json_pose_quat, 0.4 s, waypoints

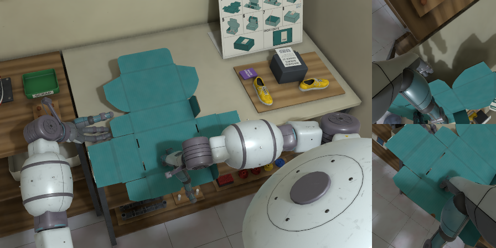R 553 16 818, -29 -4 -96, 95 12 -29, 119, tips 21 -44 130, 30 160 130, 6 160 131. L 821 199 896, 8 -99 -12, -24 -13 96, 119, tips 21 14 152, 30 -130 154, 6 -130 155. Base. Camera -12 283 1995, 54 -26 -80, -35 -94 7
{"right": {"position": [0.553, 0.016, 0.818], "rotation": [0.098, -0.654, -0.742, 0.111], "gripper": 0.119, "thumb": [0.021, -0.044, 0.130], "index": [0.030, 0.160, 0.130], "middle": [0.006, 0.160, 0.131]}, "left": {"position": [0.821, 0.199, 0.896], "rotation": [0.654, 0.745, -0.066, 0.112], "gripper": 0.119, "thumb": [0.021, 0.014, 0.152], "index": [0.030, -0.130, 0.154], "middle": [0.006, -0.130, 0.155]}, "base": [0.000, 0.000, 0.000]}

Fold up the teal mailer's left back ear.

{"right": {"position": [0.554, 0.015, 0.828], "rotation": [0.106, -0.656, -0.739, 0.112], "thumb": [0.022, -0.045, 0.130], "index": [0.030, 0.159, 0.131]}, "left": {"position": [0.820, 0.157, 0.896], "thumb": [0.021, 0.013, 0.152], "middle": [0.006, -0.131, 0.155]}}
